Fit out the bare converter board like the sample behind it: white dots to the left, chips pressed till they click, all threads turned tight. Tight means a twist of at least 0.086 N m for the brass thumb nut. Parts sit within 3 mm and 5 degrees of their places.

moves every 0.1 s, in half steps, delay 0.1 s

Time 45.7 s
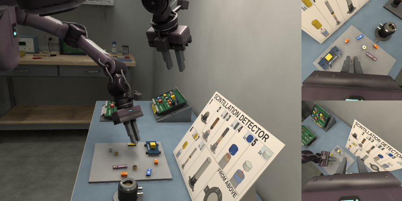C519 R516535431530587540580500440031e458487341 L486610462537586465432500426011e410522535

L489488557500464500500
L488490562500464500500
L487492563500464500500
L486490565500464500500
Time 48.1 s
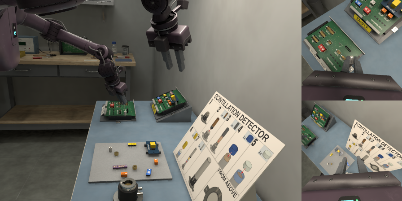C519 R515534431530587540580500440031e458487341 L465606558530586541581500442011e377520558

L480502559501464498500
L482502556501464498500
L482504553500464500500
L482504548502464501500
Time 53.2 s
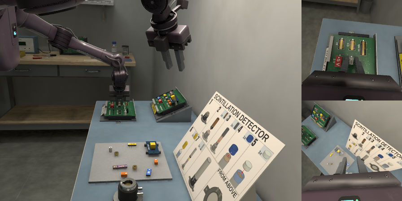C519 R515534431530587540580500440031e458487341 L456619587495586551599499511017e390527549

L498486499
L497470498
L497454498500502500500
L499456494500512500500
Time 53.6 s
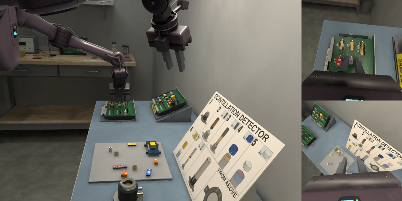C519 R516535432530587540580500440031e458487341 L457613587496586551599499510017e388525551

L502474489499526502500
L504488483499534502519
L507492478500536500500
L507492471500536500500
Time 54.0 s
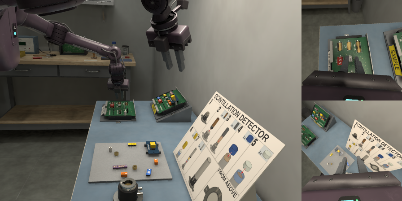C519 R515534431530587540580500440031e458487341 L458609584507586550599500487017e382522556

L506492466500536500500
L507492461500536500500
L508494455500536500500
L510494449498536499500
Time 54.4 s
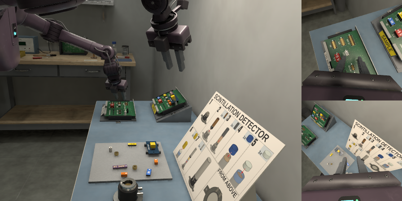C519 R515534431530587540580500440031e458487341 L460608575520586546592500460036e376519559

L508494445498536499500
L508494441500536500500
L510494437500536500500
L511494436500536500500
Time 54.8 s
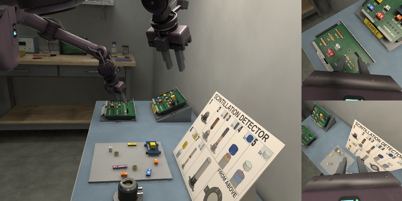C519 R515534431530587540580500440031e458487341 L463607563532586539577500436036e372518560

L510496430500536500500
L513496427498536499500e507494500
L512496424498536499500
L511496421500536500500
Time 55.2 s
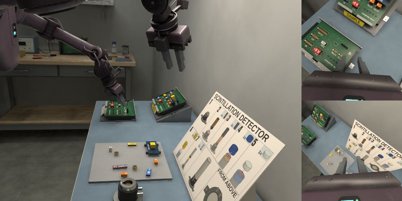C519 R515534431530587540580500440031e458487341 L465606547542586528557499418036e372516560

L510498420500536500500
L511498418500536500500
L510498416500536500500
L511498414498536499500
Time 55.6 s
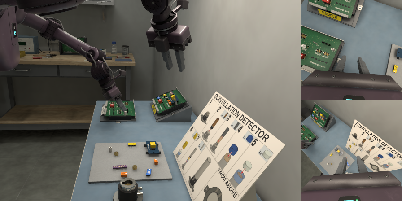C519 R515534431530587540580500440031e458487341 L468606528548587516532500405036e376518559

L511500414500534500500
L511500411500534500500
L511500411500536500500
L510500413500536500500e540504483
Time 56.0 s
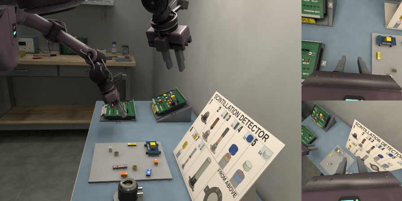C519 R516535431530587540580500440031e458487341 L471607509550587502505500400036e382520556

L510500413500536500500
L508500412498536499500
L507502413498536499500
L508502416500536500500
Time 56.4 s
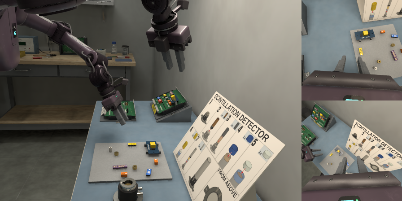C519 R516535431530587540580500440031e458487341 L473607489549586488477500403036e391522552

L508502416500536500500
L508504416500536500500
L505504420500536500500
L504502421500536500500
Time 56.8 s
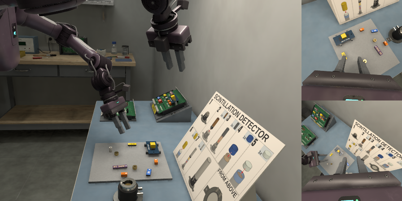C519 R516535431530587540580500440031e458487341 L476608471543587476451500413036e400523544

L505504424499536502500
L505504427499536502500
L503504430498536499500
L502506432498536499500
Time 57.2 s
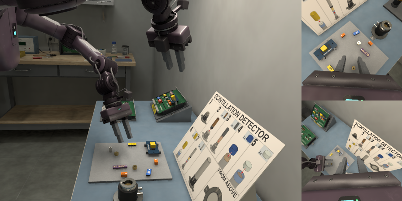C519 R516535431530587540580500440031e458487341 L477610454535587464429499430036e409524535

L501506436500536500500
L503506442500536500500
L502506446500534500500
L500506450500534500500
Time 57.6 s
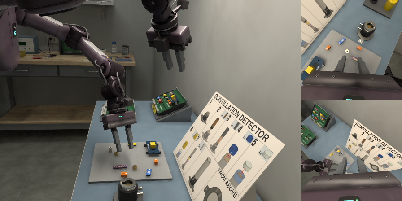C519 R516535431530587540580500440031e458487341 L478611440523587456412499452036e417523525

L498506453500536500500
L499508458500536500500
L497508465500536500500
L497508472498532499500
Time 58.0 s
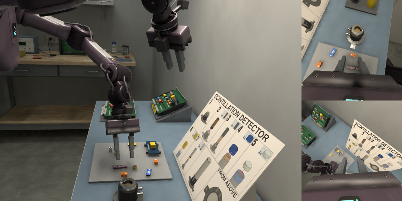C519 R516535431530587540580500440031e458487341 L478614431510587452402499478036e423522513

L496506481498526499500
L495502489501516498500
hold
L497498501
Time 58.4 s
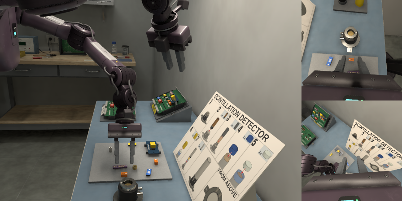C519 R516535431530587540580500440031e458487341 L478615428504587451400500491036e425521508

hold
hold
L498514496
L497530493498502499500
L496536495
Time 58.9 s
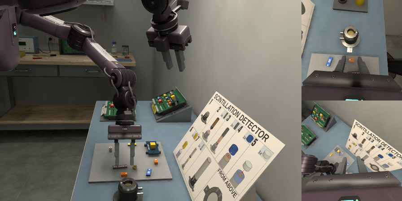C519 R516535431530587540580500440031e458487341 L478618426504587450400500491036e425523505

L497534498
L497524501
L496516502
L497508501
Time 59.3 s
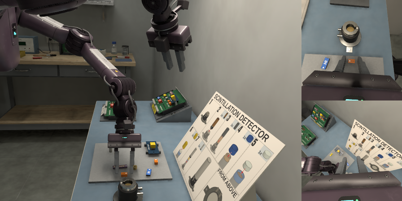C519 R516535431530587540580500440031e458487341 L478624426504587450400500491036e424526502

hold
hold
L496498502500500500463
hold
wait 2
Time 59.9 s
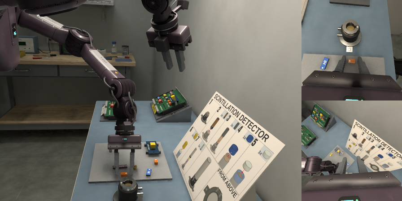C519 R516535431530587540580500440031e459487341 L478625426504587450400500491028e424526502

hold
hold
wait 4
L497488501
L497476501
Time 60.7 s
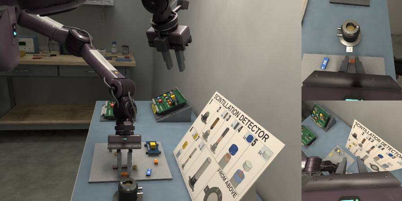C519 R516535431530587540580500440031e458487341 L478625426504587450400500491019e424525502

L498460503500496500500
L497450508500492500500
L496456521500480500500
L495468537500468500500
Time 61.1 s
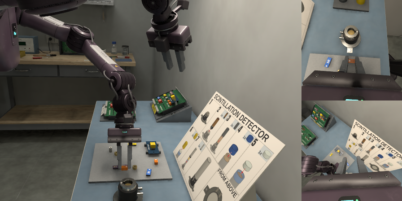C519 R516535431530587540580500440031e458487341 L479616427507587451401500486019e424522510

L491474557499464502500
L487476573497464501500
L485478591498464499500
L483480602500464500500
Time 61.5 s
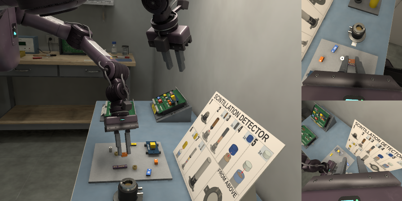C519 R516535431530587540580500440031e458487341 L477610441520586454408499460019e415522529

L484482604500466500500
L481486605500468500500
L481490608500470500500
L480490609500472500500
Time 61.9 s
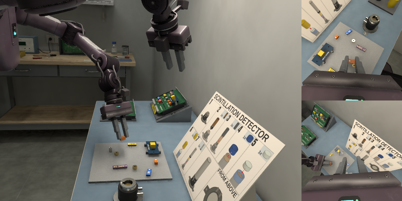C519 R516535431530587540580500440031e458487341 L473607464531586460422500437019e402519545

L481492608500472500500
L481494608500472500500
L480494609500474500500
L480494609500474500500
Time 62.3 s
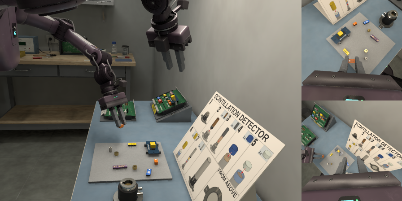C519 R516535431530587540580500440031e458487341 L470605489539586468437499422019e386516556

L480496609500474500500
L479498608502472501500
L479500608502472501500
L481500608500472500500e454480515
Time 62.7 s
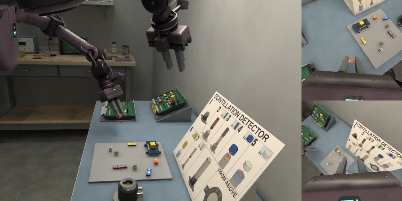C519 R515534431530587540580500440031e458487341 L465605513544587477455499411019e372512562

L482502610501470498500
L480502609501468498500
L478506605500466500500
L481506605500464500500
